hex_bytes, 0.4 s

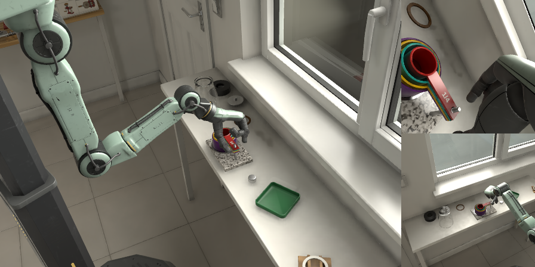R 15 963 1111, 22 93 -29, 81 -1 59, 34, tips 19 19 148, 19 93 150, 8 52 89, -13 49 79. Base. Camera 1064, -7 63 77, 99 11 0

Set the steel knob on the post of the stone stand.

5336EAA0F872B00950B3C800800800800800800800800800800800800800800800
